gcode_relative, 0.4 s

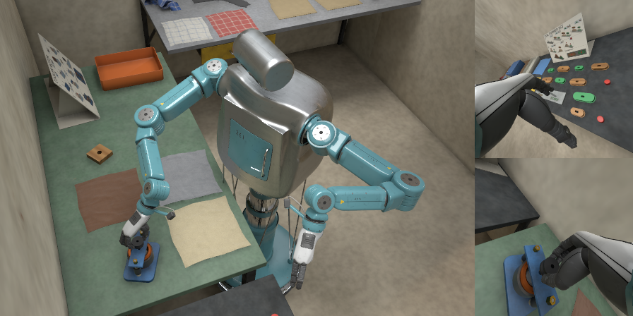R 603 -80 142, 0 0 -100, 98 -18 0, 31, tips 13 22 124, 19 68 125, 3 67 125. L 400 430 332, 0 0 -100, -88 -47 0, 96, tips 15 12 123, 21 -106 124, 4 -106 125. Base. Camera 1042 723 1512, -52 -44 -73, -67 74 3

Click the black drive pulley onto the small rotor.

T1 G91 G1 X0.3 Y0.0 Z-2.4 A0.0 B0.0 C0.0 S16.1
